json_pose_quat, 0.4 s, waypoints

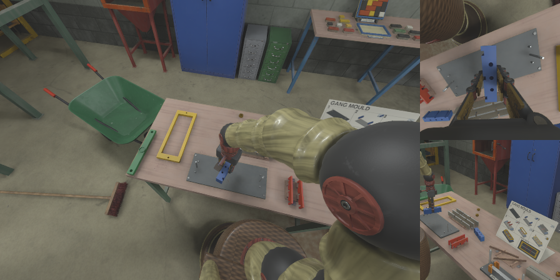R 354 231 142, 0 -1 -100, 24 97 -1, 30. Base. Camera 41 215 872, 51 16 -85, 30 -95 0
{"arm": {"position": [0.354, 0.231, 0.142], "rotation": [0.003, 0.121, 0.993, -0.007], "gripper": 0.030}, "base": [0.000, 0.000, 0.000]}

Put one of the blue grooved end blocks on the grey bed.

{"arm": {"position": [0.357, 0.386, 0.132], "rotation": [0.000, -0.036, 0.999, -0.003], "gripper": 0.018}}
